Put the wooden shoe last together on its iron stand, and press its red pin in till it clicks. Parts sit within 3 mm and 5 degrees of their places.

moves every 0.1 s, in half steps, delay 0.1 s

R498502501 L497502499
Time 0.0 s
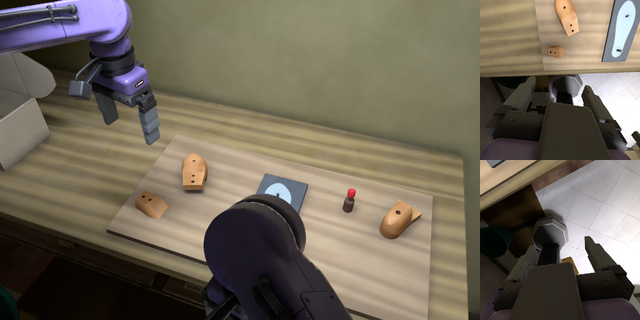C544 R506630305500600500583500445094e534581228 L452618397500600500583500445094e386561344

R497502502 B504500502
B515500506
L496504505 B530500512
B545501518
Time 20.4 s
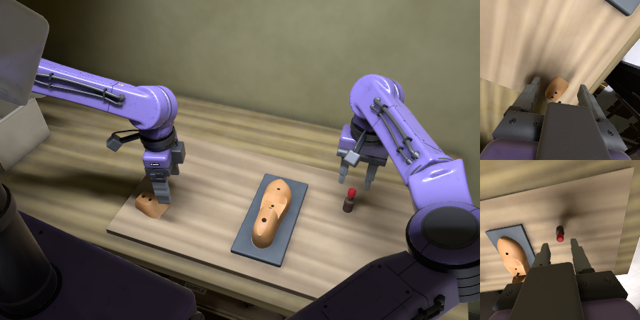C544 R564660401500600500594500465042e560597319 L456666405501600500477500403076e371592405

L404526524499564503500e429538490
L443516513500538504500e470520495
L473510507e496506502
Le513498505
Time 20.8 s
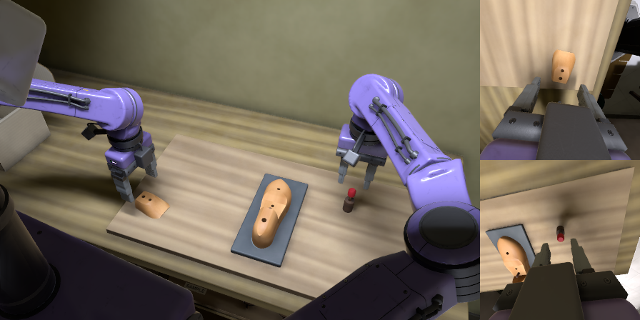C544 R564659401500600500594500465042e560598319 L444669408501600500451500413076e360598403

L494504502500502500500
hold
hold
R498508501 L496508502
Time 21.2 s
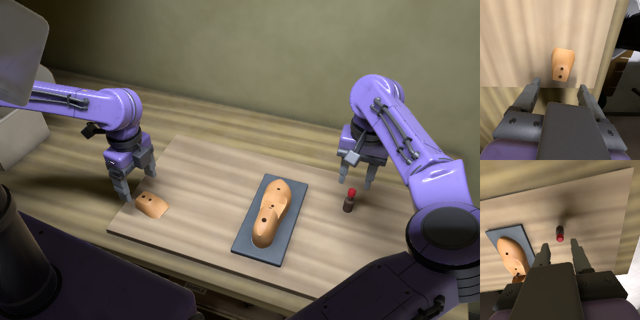C544 R564660401500600500594500465042e560598318 L444669408500600500449500414076e359599403

R500520500 L496514502
R500540500 L496532502
R500554500 L496550502
R499554503 L496564502
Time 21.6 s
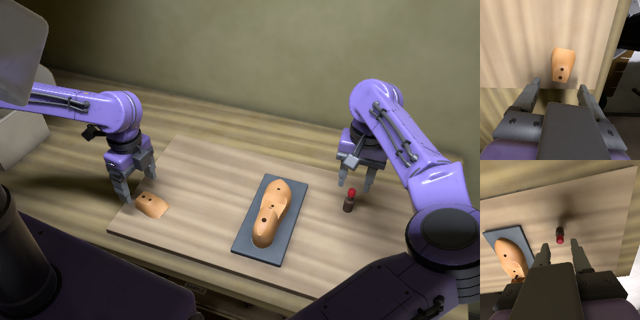C544 R564663401500600500594500465042e561598319 L444672408500600500449500414076e359600403

R499542503 L496568502
L498556501
R498512501 L498538501
L498520501
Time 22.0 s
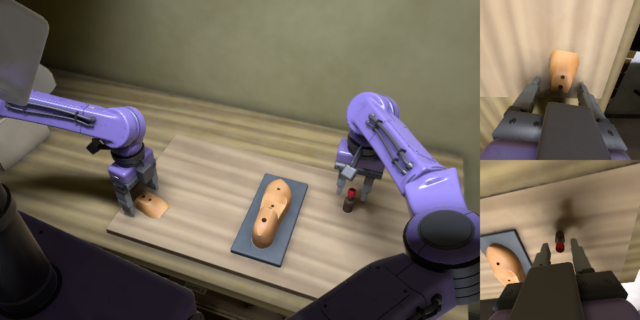C544 R564669401500600500594500465042e561601319 L443682408500600500449500414076e360603405

hold
hold
R498500501500500500460 L497504499500500500460
R498500501500500500460 L497502499500500500460
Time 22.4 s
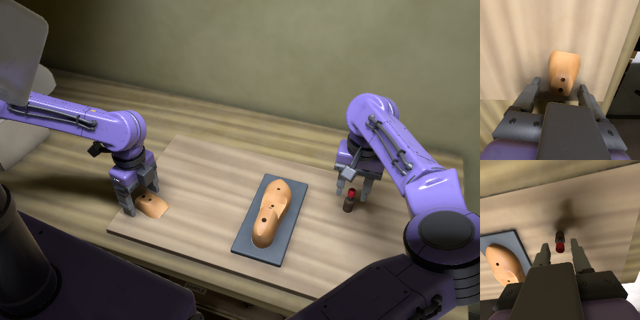C544 R564670401500600500594500465042e561601319 L443683408500600500449500414067e361604405

R498500501500500500460 L497502499500500500460
R498500501500500500484 L498502501500500500490
L498502501500500500490
L498502501500500500490
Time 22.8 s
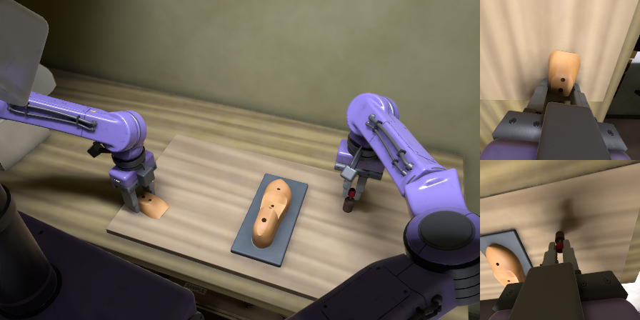C544 R564669401500600500594500465015e561601319 L443683408500600500449500414046e361604405

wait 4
R498492501 L498492501
R498478501 L504476500500496500500
R498444501 L526440494500482500500e538460504
R497412499 L555406486500462500500e566436503
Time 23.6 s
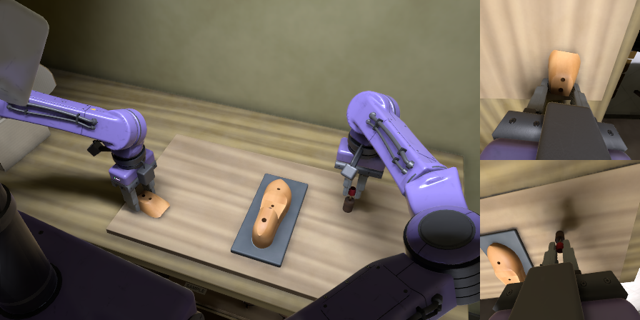C544 R564667401500600500594500465015e561600319 L444679408500600500451500413046e361602405

R498392494 L596384476500434500500e606410500
R499390481 L629386466500412500500e646394492
R500414452498500501500 L654414458500398500500e674398482
R500444420 L665448454499390498500e689416470
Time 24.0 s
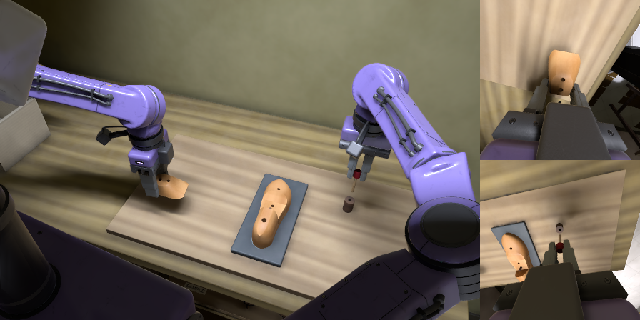C544 R564652400500600501594500465015e560595318 L459664405499600500483500401046e372592405

R500474394 L668478452501386497500e694438457
R498490384 L669494454501384497500e695458443
R495500405 L669500454501384497500e694476431
R494502433 L668502457501386497500e689494418
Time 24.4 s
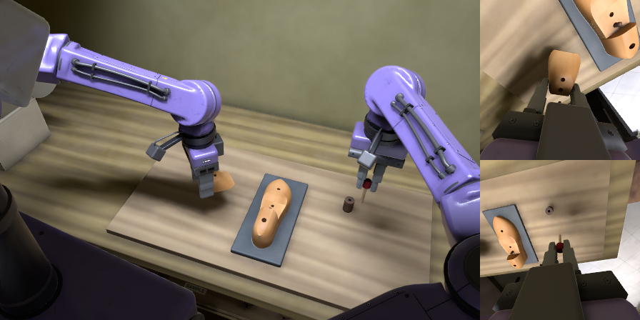C544 R565646384500600501594500465015e564592304 L485659397499600500543501410046e399581400

R494504466 L660504458500392496500e676510412
L645506464502402495500e658528411
L608514473502426495500
L570520482501450497500
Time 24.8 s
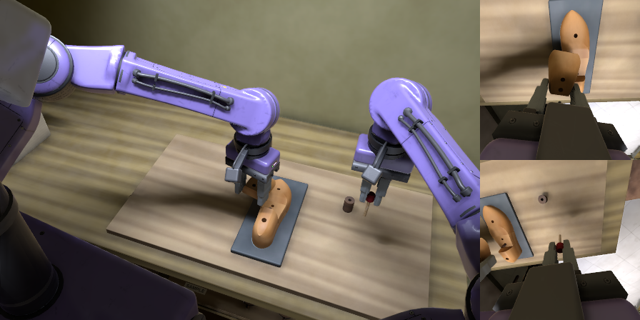C544 R564647378500600500594500465015e566593296 L510659391499600500585501448046e425580389

L533520491501474497500
hold
R496500502
hold
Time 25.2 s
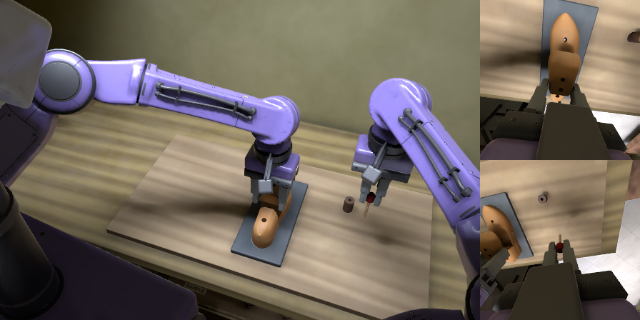C544 R564647378500600500594500465015e566593296 L517661389500600501593500462046e433583383

L496502502
hold
hold
L496506500
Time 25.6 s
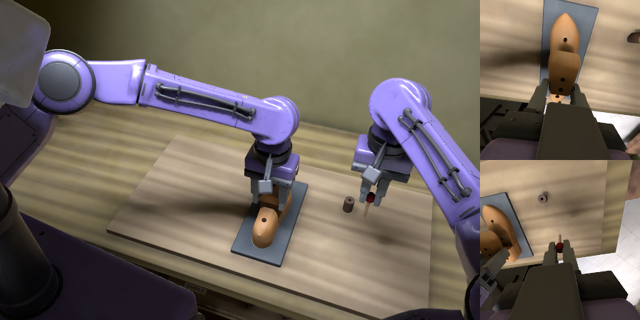C544 R564647378500600500594500465015e566593296 L518661389500600501593500462046e434583383

L495512498
L495518498
L495522498
L497524497
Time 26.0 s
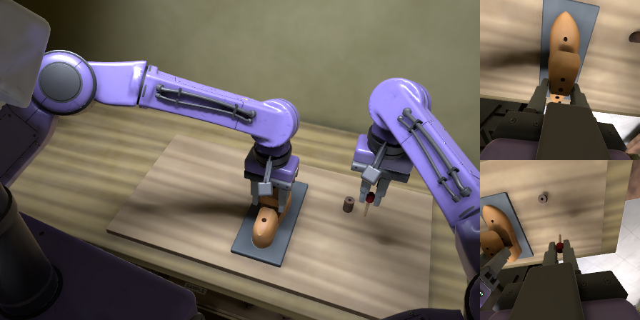C544 R564647378500600500594500465015e566593296 L517663389500600501593500462046e434584383

L497526497
L495524498
L495524498
L496526500
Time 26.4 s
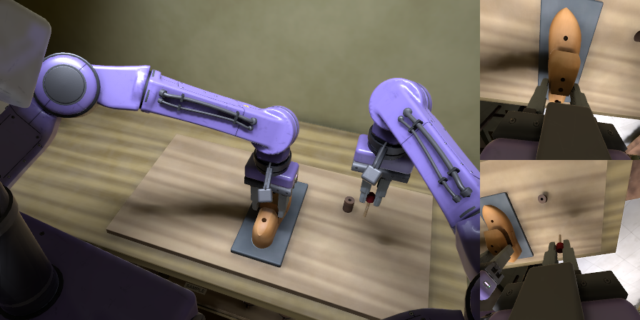C544 R564647378500600500594500465015e566593296 L517666388500600501593500462046e435585383

L496530500
L496532500
L496534502
L496532502
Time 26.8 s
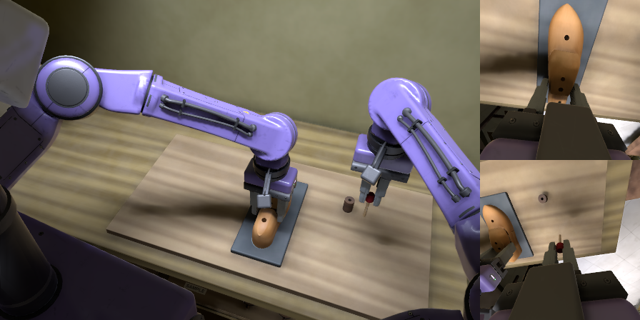C544 R564646378500600500594500465015e566593296 L517671388500600501593500463046e436586384

L496530502
hold
hold
L496516500
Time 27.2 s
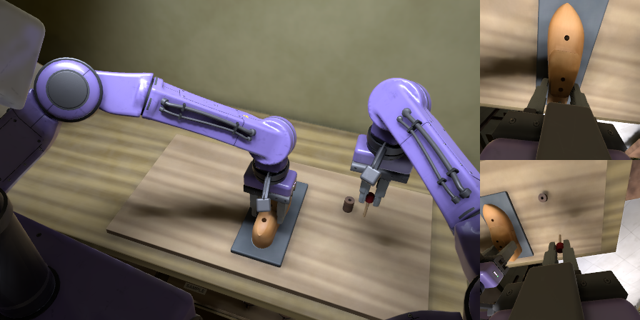C544 R564646377500600500594500465015e566593296 L517671388501600502593500463046e436586383

L496506500496500502500
L496504500e514516497
hold
hold
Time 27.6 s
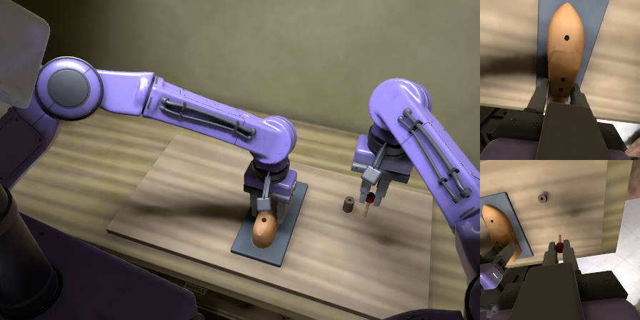C544 R564647378500600500594500465015e566593296 L517671388501600501593500463046e436586383

hold
hold
hold
L496504500500500500530
hold
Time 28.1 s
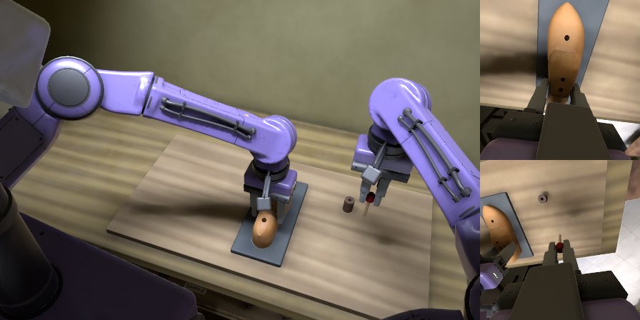C544 R564646378500600500594500465015e566593296 L517671388501600501593500463046e435587384

hold
hold
L496496502
L496486502
R494500502 L494462502
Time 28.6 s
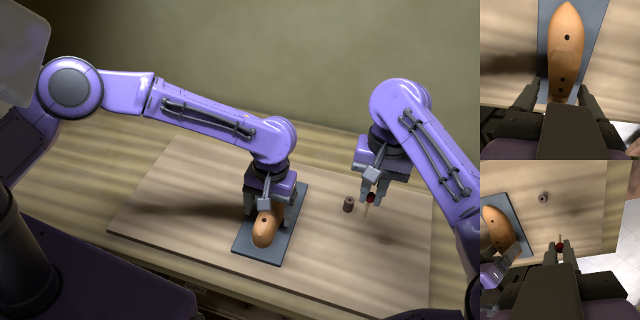C544 R564647378500600500594500465015e566593296 L517671388500600501593500463076e435586384

R491500504 L487434505
R470500510 L464422513
R440500523e499500513 L430432525e450456510
R404500535e493490529 L395454539e424452525
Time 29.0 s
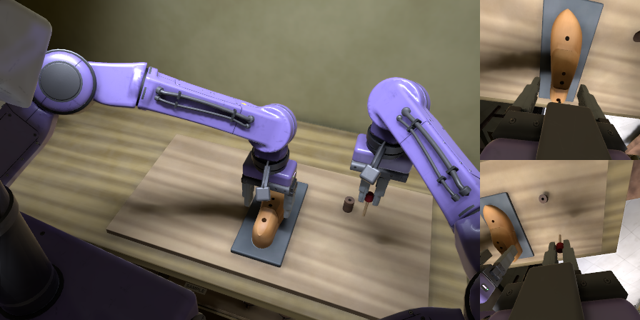C544 R563647378500600500594500465015e566593296 L516663389501600501593500463076e432582383

R375500547e484484545 L365476551498500501500e404456535
R356502555e476476557 L347492559e391460534
R349502558e468474565 L339500560e385468530
R353502554e462476565 L344502558e384476524
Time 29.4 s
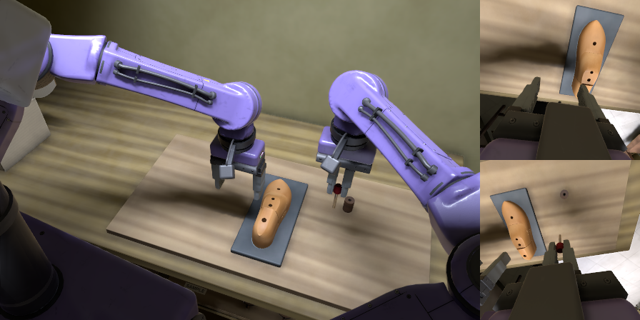C544 R544646386500600499594499465015e561588308 L495657397501600501593499463076e410573391

R365504551e461482564 L353504554e392484516
R391512540e470490549 L379504543e415492509
R423522529e483502533 L413504531
R455524516503502501500 L447504520
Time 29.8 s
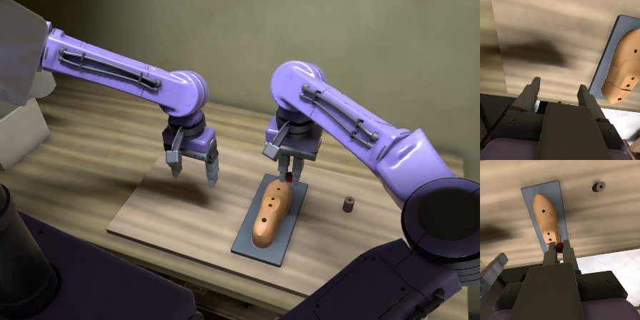C544 R523647393500600499594500465015e553584319 L473657405501600500593499463076e392571393

R480518508
hold
R498504501500500500500
R496502502
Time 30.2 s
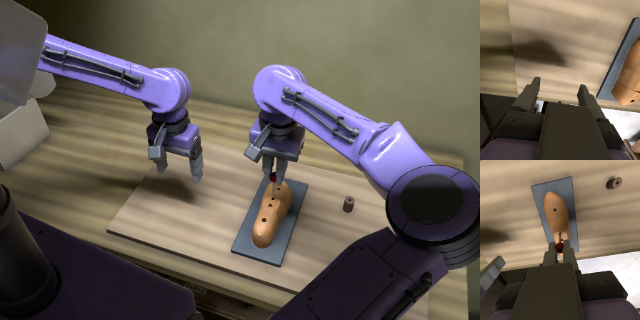C544 R520650395500600500593500464015e553585321 L469657406500600500593500463076e390571394

hold
hold
hold
R500502500
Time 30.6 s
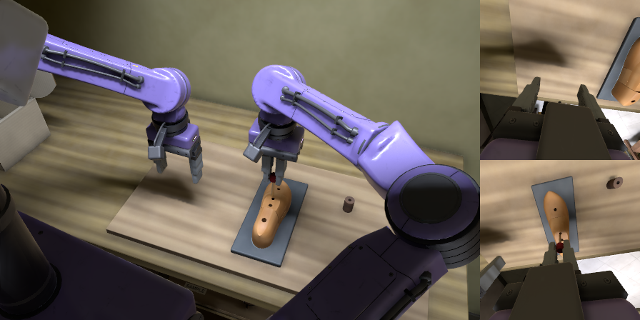C544 R519650395500600500593500464015e553585321 L469657406500600500593500463076e390571394

R500504500
R498506501
R496510502
R496512502
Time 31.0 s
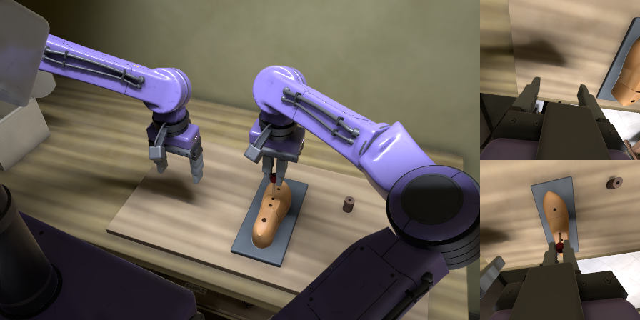C544 R520650395500600500593500464015e553585321 L469657406500600500593500463076e390571394

R498516501
R498524501
R498532501
R498538501
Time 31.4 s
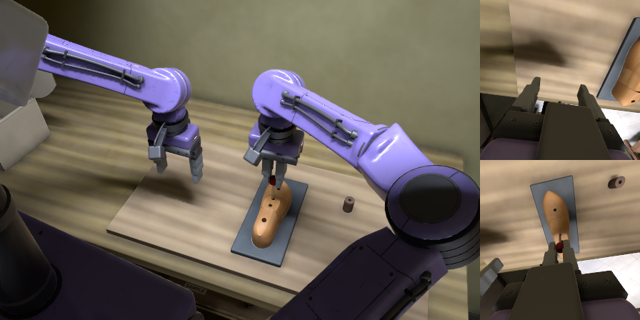C544 R520653395500600500593500464015e553586321 L469657406500600500593500463076e390571394

R498540501
R498540501e520526492
R498540501
R496542502
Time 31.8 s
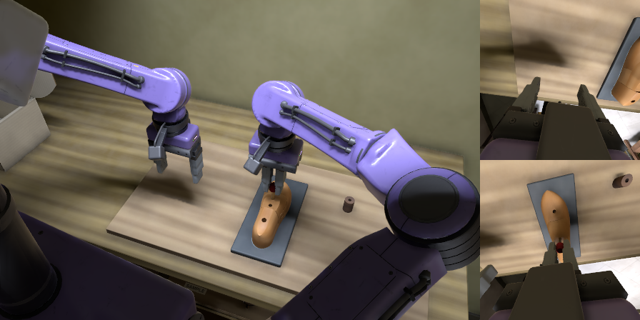C544 R520658395500600500593500464015e553587322 L469657406500600500593500463076e390571394

R496542502
R498548501
R499552503
R499550503
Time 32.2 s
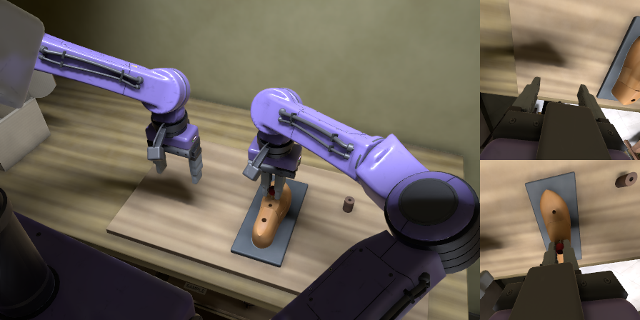C544 R519661394501600501593500464015e554589323 L469657406500600501593500463076e390571394

R499546503
hold
hold
R496512502
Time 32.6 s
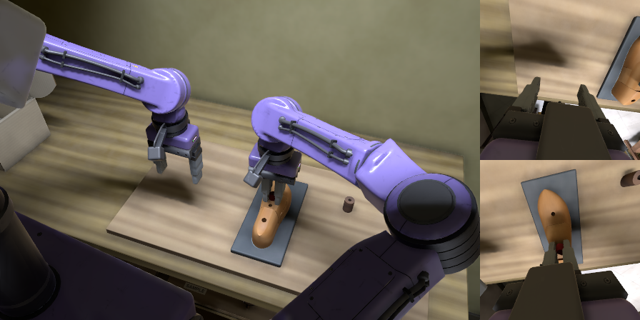C544 R520665395501600501593500464015e554591324 L469657406500600501593500463076e390571394

R496500502
R496498502
hold
hold
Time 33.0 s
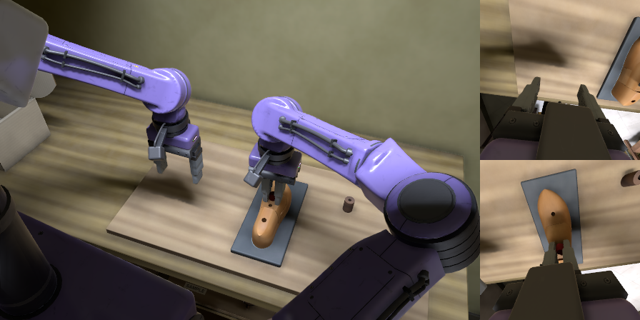C544 R520665395500600500593500464015e554590324 L469657406500600500593500463076e390571394

hold
R498498501
hold
R498498501500500500517
R498498501
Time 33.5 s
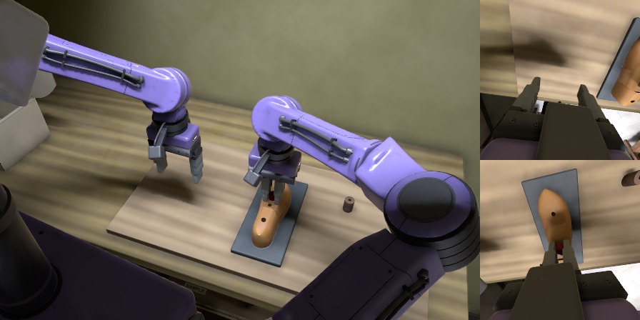C544 R520665395500600500593500464015e554590323 L469657406500600500593500463076e390571394

hold
hold
R499496503e517510482
R498484501
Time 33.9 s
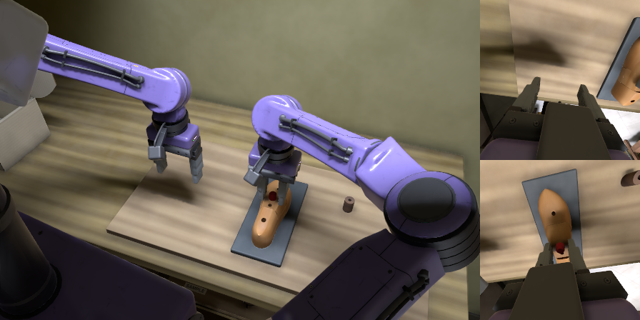C544 R520664395500600500593500464032e554590323 L469657406500600500593500463076e390571394

R500474500
R500470500
R498476501
hold
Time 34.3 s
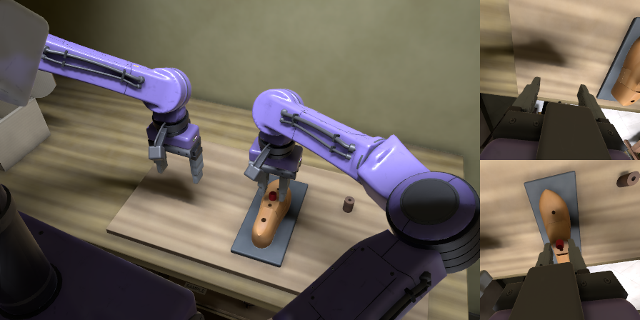C544 R520661395500600500593500464032e554589323 L469657406500600500593500463076e390571394

hold
R498500501
R498502501500500500468
hold
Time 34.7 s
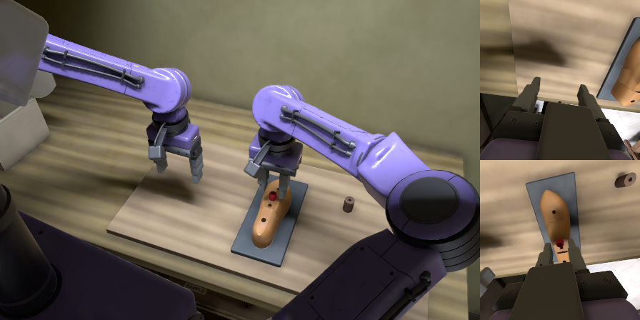C544 R520659395500600500593500464030e554588322 L469657406500600500593500463076e390571394

R498502501
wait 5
R498506501
R498512501
R498520501
